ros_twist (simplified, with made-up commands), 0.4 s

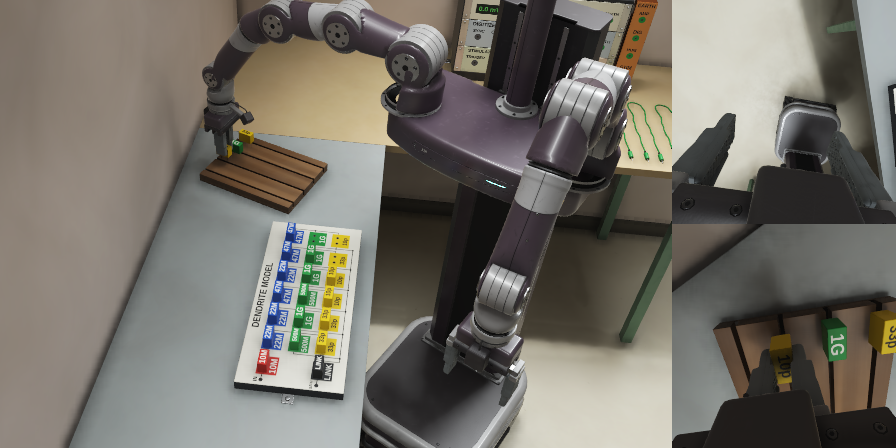R 132 -688 69, 0 0 -100, -98 -18 0, 18. L 503 241 247, 0 0 -100, 0 -100 0, 94. Base. Camera 1270 464 1270, -61 -42 -67, -60 80 4

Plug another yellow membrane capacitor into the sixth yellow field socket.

right_twist: {linear: {x: 0.016, y: 0.109, z: 0.089}, angular: {x: 0.00, y: 0.00, z: 0.66}}
right_gripper: {position: 0.000}
left_twist: {linear: {x: 0.000, y: 0.000, z: 0.000}, angular: {x: 0.00, y: 0.00, z: 0.00}}
left_gripper: {position: 0.094}
cmd_vel: {linear: {x: 0.000, y: 0.000}, angular: {z: 0.000}}
